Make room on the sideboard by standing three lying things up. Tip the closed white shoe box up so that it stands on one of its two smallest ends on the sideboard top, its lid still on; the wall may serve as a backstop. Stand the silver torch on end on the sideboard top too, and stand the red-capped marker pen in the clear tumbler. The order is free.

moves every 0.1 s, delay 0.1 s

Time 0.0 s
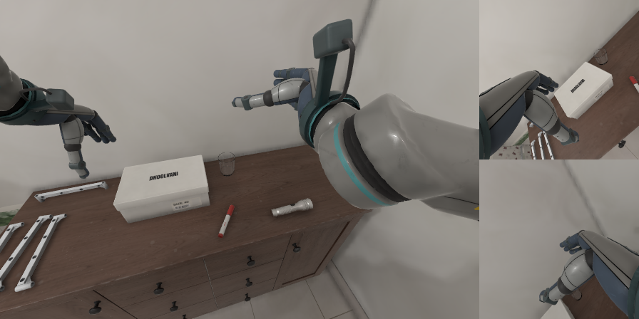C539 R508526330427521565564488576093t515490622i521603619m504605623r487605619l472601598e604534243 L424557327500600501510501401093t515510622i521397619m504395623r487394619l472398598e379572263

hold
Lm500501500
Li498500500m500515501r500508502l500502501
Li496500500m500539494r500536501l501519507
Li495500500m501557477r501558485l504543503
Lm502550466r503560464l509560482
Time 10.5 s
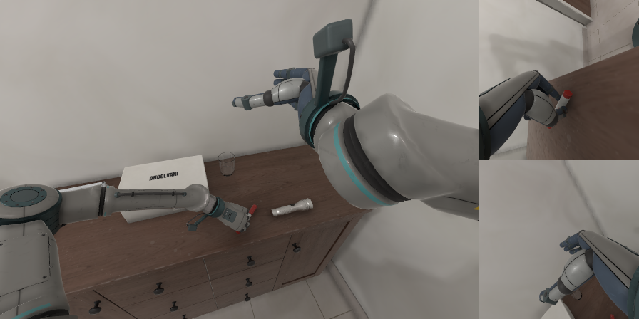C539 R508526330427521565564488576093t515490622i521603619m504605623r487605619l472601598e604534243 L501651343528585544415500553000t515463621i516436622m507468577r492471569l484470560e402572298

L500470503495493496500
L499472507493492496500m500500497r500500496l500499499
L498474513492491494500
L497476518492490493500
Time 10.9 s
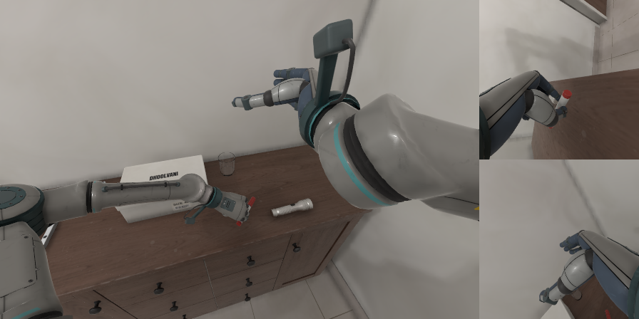C539 R508526330427521565564488576093t515490622i521603619m504605623r487605619l472601598e604534243 L501639344529587540411509544000t515463621i516436622m507468573r492472566l483470557e399569295

L496478522491488493500m500499498r500499498
L496479524490487492500
L496480524490488492500
L495480524489487492500
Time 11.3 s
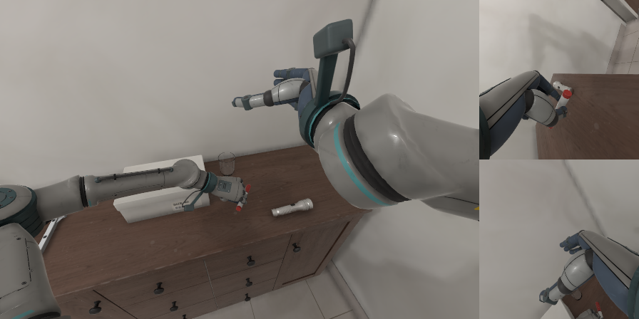C539 R508526330427521565564488576093t515490622i521603619m504605623r487605619l472601598e604534243 L500629353532588534407524526000t515463621i516436622m507467571r492471564l483469557e398568294

L496479524490487492500
L496479524490487492500
L495480524490487493500
L495479524490487493500
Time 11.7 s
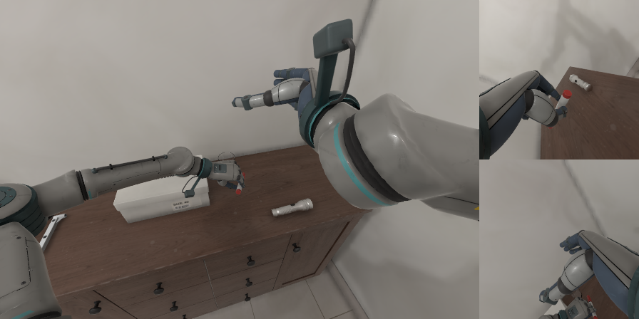C539 R508526330427521565564488576093t515490622i521603619m504605623r487605619l472601598e604534243 L498620363537589526407538503000t515463621i516436622m507467570r492471564l483469557e399568295

L495480524490488492500
L496480524490487492500
L495481524490487492500
L495481523491487492500
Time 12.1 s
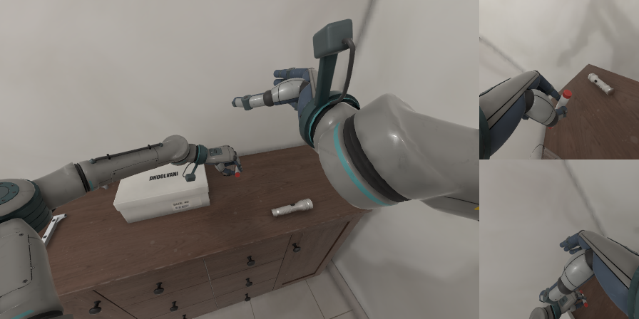C539 R508526330427521565564488576093t515490622i521603619m504605623r487605619l472601598e604534243 L496611373543588519414546480000t515463621i516436622m507467570r492471564l483469557e401566296

L496484522491487493500
L496486522490487493500
L495488522490487492500
L495490521490487492500
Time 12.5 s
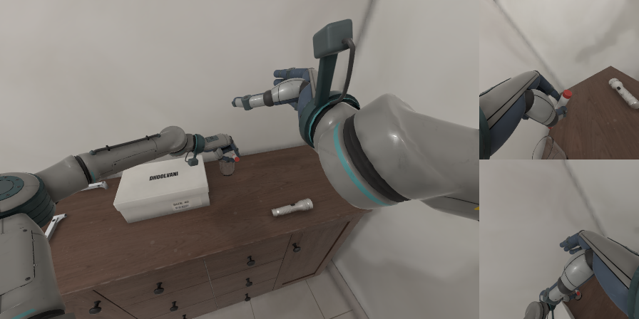C539 R508526330427521565564488576093t515490622i521603619m504605623r487605619l472601598e604534243 L495604383549586515425551457000t515463621i516436622m507467570r492471564l483469557e403564298

L495492521490487492500
L496494520490487492500
L496496520490487492500
L496498519491487493500
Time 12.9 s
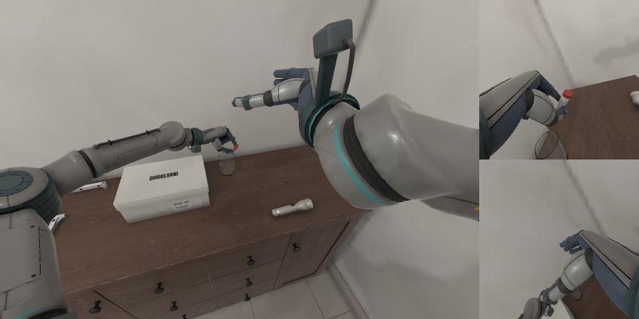C539 R508526330427521565564488576093t515490622i521603619m504605623r487605619l472601598e604534243 L493600390556582512440551439000t515463621i516436622m507467570r492471564l483469557e406562300

L496500518490487493500
L496502518490487492500
L496502518490487492500
L496503518490487493500t500492497
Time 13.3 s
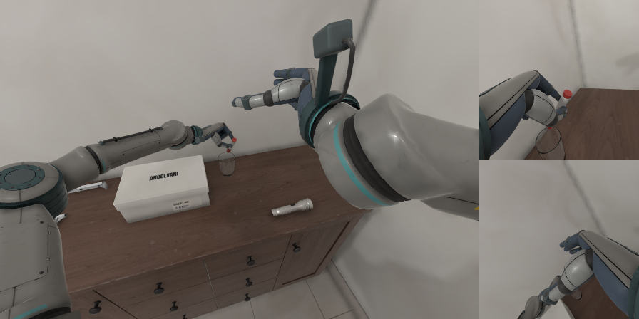C539 R508526330427521565564488576093t515490622i521603619m504605623r487605619l472601598e604534243 L492599400564576512461545419000t515463621i516436622m507467570r492471564l483469557e409561302

L496502518490487493500
L496503518490487493500
L496503517491487492500
L497502513493490494500
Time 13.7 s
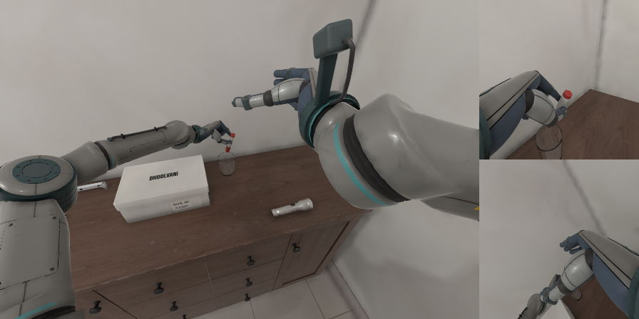C539 R508526330427521565564488576093t515490622i521603619m504605623r487605619l472601598e604534243 L490600407570571513482534408000t514463621i516436622m507467570r492471564l483469557e414559304

L498501506
hold
L500500500500499500500
hold
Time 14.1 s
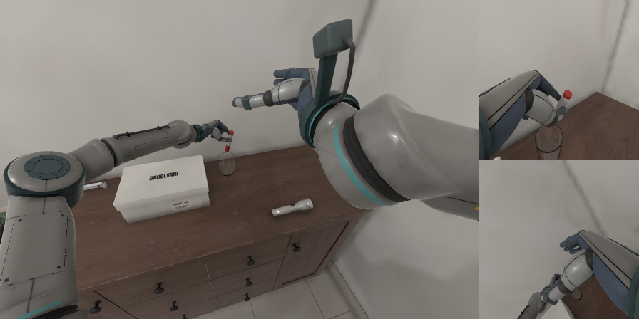C539 R508526330427521565564488576093t515490622i521603619m504605623r487605619l472601598e604534243 L489601411572568515492529405000t514463621i516436622m507467570r492471564l483469557e416558305

hold
L506503501495499505500
L510505503490498509500
L509509503492498508500t502491497i502511498
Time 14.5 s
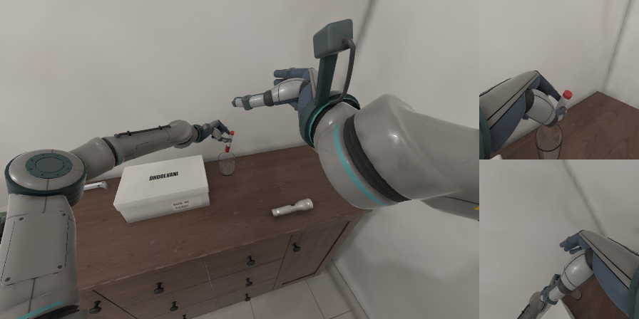C539 R508526330427521565564488576093t515490622i521603619m504605623r487605619l472601598e604534243 L490602411570570513493526404000t514463621i516436622m507467570r492471564l483469557e420556305

L504518502496499505500t502488496i502514497
L499526502t502490497i502512497m500500499
L497527502t501491497i501508498
L495525502
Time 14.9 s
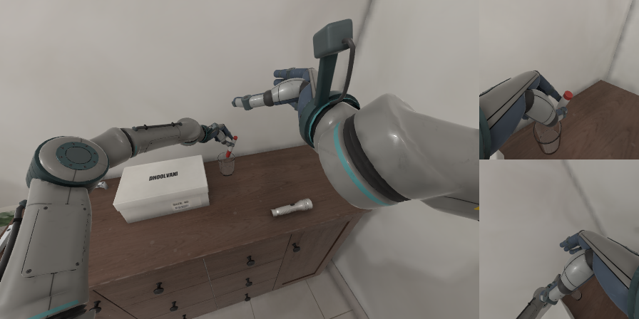C539 R508526330427521565564488576093t515490622i521603619m504605623r487605619l472601598e603534243 L492609412564576509492518402000t514464622i516437622m507467570r492471564l483469557e427553308

L496522502
L496521503i501509498
L495521503
L494522503
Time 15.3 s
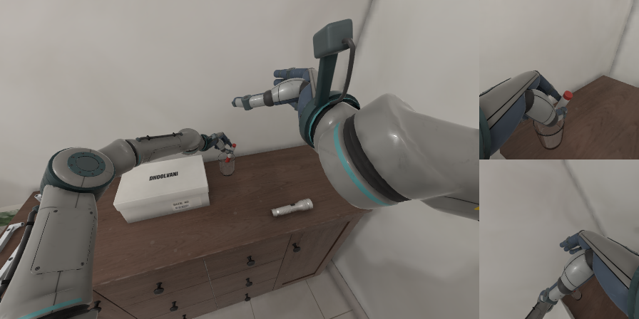C539 R508526330427521565564488576093t515490622i521603619m504605623r487605619l472601598e604534243 L491618413564576509493518402000t514464622i516436622m507467570r492471564l483469557e426561310

L494520503
L497513502
hold
hold
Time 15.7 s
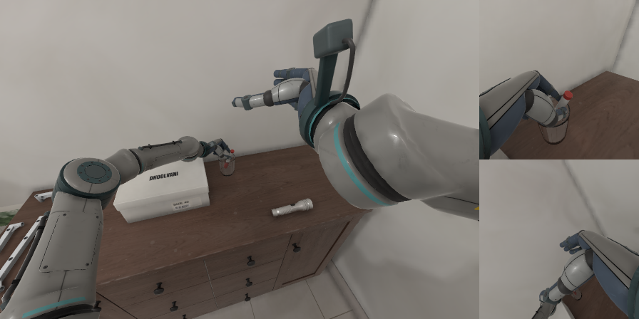C539 R508526330427521565564488576093t515490622i521603619m504605623r487605619l472601598e604534243 L489627414564576509493518402000t514464622i516436622m507467570r492471564l483469557e425567311

hold
Lt502493498i501507499
Lt500497499i500502499r500500499
Lt500501500i500499500r500500501
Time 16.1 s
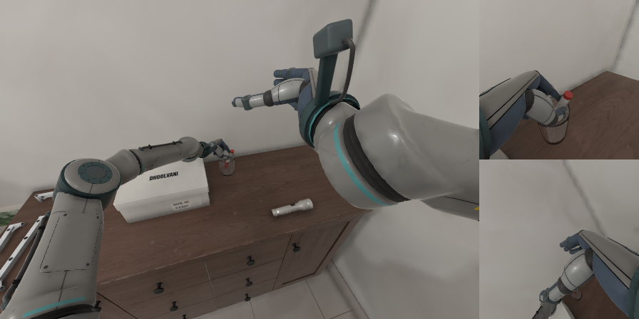C539 R508526330427521565564488576093t515490622i521603619m504605623r487605619l472601598e604534243 L488627414564576509493518402000t514464622i516436622m507467570r492471564l483469557e425567311

Lt500504500i500497500r499500500
Lt500505500i500495500r500500499
Lt501518500i500485500m500500506r500500504l500500506
Lt500515500i499489500m500499505r500501506l500500505
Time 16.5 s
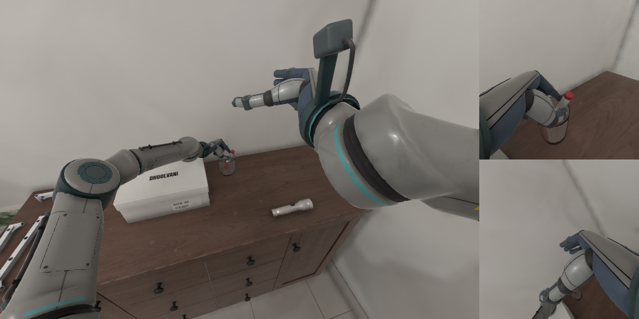C539 R508526330427521565564488576093t515490622i521603619m504605623r487605619l472601598e604534243 L488627414564576509493518402002t514467622i516433623m507467570r492471565l483469557e425567311

Lt500511500i499495500m500498508r499498509l500499509
Lt500504500i499500500m500499505r499498506l500500504
Lm500500508r499498505l500500505
L499498500m499499507r500499503l500500504
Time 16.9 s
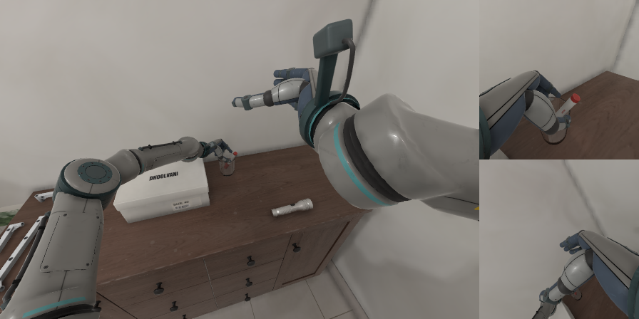C539 R508526330427521565564488576093t515490622i521603619m504605623r487605619l472601598e604534243 L488627414564576509493518402022t514481622i515423623m507466577r492470573l483469564e425567311

L495487499r500499503
L490475498m500499503
L487468498m500499502l500499502
L487468498m500499502
